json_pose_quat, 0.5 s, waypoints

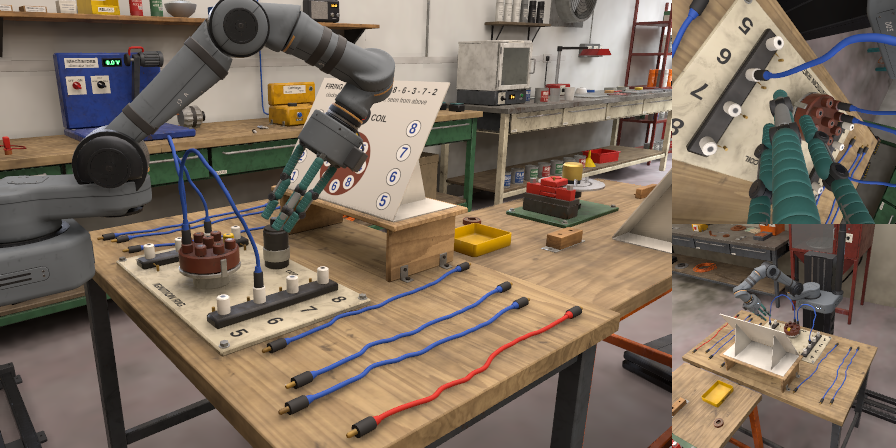R 449 -157 171, -52 23 -82, -85 -1 53, 36. Base. Camera -46 -970 446, 58 76 -29, 79 -61 -1
{"arm": {"position": [0.449, -0.157, 0.171], "rotation": [0.114, 0.655, -0.694, -0.275], "gripper": 0.036}, "base": [0.000, 0.000, 0.000]}

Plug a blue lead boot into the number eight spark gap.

{"arm": {"position": [0.436, -0.324, 0.126], "rotation": [0.106, 0.824, -0.475, -0.292]}}
